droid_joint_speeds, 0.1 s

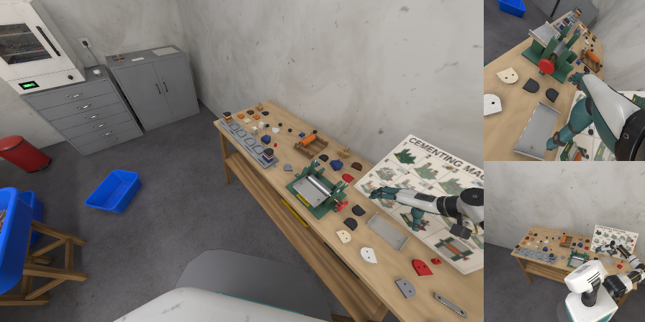R joints 3 65 91 92 -66 -51, 417 -479 112, 1 0 -100, 70 71 1, 96, tips 15 -27 114, 21 120 115, 4 121 116, -12 121 112, -28 117 93. Torso joints 388. Base. Camera 75 9 687, 64 13 -76, 19 -98 -1

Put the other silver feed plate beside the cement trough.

[0.26, -0.20, -0.68, -0.02, -0.22, -0.59, 0.00, 0.000, 0.000, 0.000, 0.000, 0.000, 0.000, 0.000, 0.000, 0.000, 0.000, 0.000, 0.000, 0.000, 0.000, 0.000, 0.000, 0.000, 0.000, 0.00]
